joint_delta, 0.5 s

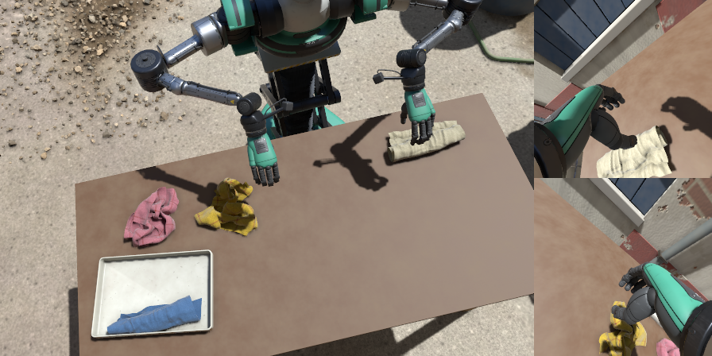R joints 101 74 -88 129 55 -68 61, 503 -228 995, 14 0 -99, 99 1 14, 40, tips 15 19 124, 21 74 125, 4 74 125, -13 74 122, -28 77 109. L joints 68 71 -55 133 50 -77 60, 481 213 985, 13 -1 -99, -99 0 -13, 69, tips 15 -5 124, 21 -89 125, 4 -89 125, -13 -90 122, -27 -88 110. Torso joints 229. Base. Camera 1057 -298 2154, -42 4 -91, 25 97 -7

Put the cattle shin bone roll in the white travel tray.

R500502500500501502499499t500500500i500500500m500500500r500500500l500500500 L501498500500499497501501t500500500i500500500m500500500r500500500l499497499 B495572510
